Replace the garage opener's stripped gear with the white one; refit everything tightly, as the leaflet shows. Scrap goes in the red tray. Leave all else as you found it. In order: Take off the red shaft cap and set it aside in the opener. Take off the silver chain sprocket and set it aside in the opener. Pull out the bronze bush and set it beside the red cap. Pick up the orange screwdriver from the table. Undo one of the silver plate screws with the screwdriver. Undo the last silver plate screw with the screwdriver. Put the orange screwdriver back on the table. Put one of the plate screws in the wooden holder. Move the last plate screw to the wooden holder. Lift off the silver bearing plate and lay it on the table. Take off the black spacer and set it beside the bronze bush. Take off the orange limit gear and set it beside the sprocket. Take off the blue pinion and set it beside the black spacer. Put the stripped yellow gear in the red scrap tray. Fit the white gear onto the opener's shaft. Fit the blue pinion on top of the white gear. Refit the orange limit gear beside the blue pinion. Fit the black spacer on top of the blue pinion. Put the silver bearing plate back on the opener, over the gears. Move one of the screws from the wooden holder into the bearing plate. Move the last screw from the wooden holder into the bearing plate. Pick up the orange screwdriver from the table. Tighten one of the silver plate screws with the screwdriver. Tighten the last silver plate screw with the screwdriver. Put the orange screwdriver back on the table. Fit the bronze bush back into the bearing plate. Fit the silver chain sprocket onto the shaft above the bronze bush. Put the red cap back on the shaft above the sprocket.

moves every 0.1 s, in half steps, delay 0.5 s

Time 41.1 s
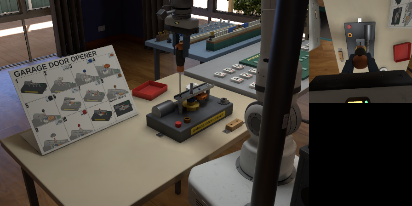C526 R516591530500600500415500553031e565507455

R501508503500384500500
R500508500503386499500
R500508500503386499500
R499508502503384499500
R499508502501384498500
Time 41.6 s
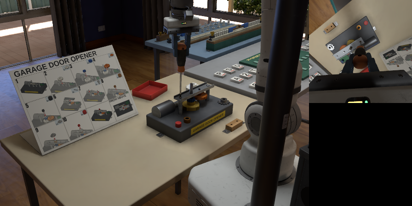C526 R516591530500600500411500454031e565507455

R499508502501384498500
R499508502502384501500
R499508502502386501500
R499508502502386501500
R499506502503390499500
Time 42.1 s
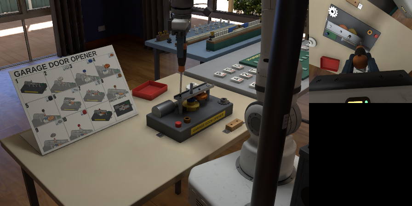C526 R516591530500600500496500400031e565507455

R500500500502414501500
R500492500500454500500
R500492500500520500500
R500494500500578500500
R500498500500606500500
